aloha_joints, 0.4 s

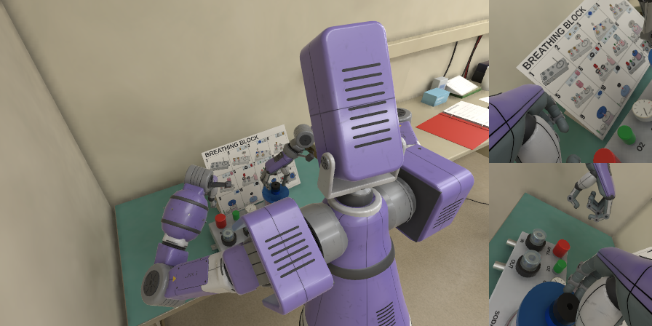R joints 99 48 -98 111 94 -46 -11, 412 -61 198, -2 0 -100, 33 95 -1, 42, tips 15 18 124, 24 75 125, 6 75 125, -10 40 66. L joints 44 46 -26 122 51 -86 22, 441 182 212, 0 0 -100, -92 39 0, 19, tips 17 -23 107, 17 -70 108, 6 -44 74, -10 -40 66. Torso joints 530. Base. Camera -256 347 910, 73 -31 -61, -43 -90 -7
[0.763, 0.804, -0.459, 2.128, 0.882, -1.507, 0.377, 0.20, 0.017, -0.023, 0.107, 0.017, -0.070, 0.108, 0.006, -0.044, 0.074, -0.010, -0.040, 0.066, 1.723, 0.836, -1.717, 1.935, 1.639, -0.803, -0.189, 0.44, 0.015, 0.018, 0.124, 0.024, 0.075, 0.125, 0.006, 0.075, 0.125, -0.010, 0.040, 0.066, 0.530, 0.000, 0.000, 0.000]

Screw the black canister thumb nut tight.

[0.762, 0.805, -0.457, 2.127, 0.883, -1.505, 0.376, 0.21, 0.017, -0.022, 0.106, 0.017, -0.070, 0.108, 0.006, -0.044, 0.074, -0.010, -0.040, 0.066, 1.653, 0.631, -1.607, 1.550, 2.113, -1.249, -1.243, 0.44, 0.014, 0.018, 0.124, 0.024, 0.076, 0.125, 0.006, 0.074, 0.125, -0.010, 0.040, 0.065, 0.530, 0.000, 0.000, 0.000]
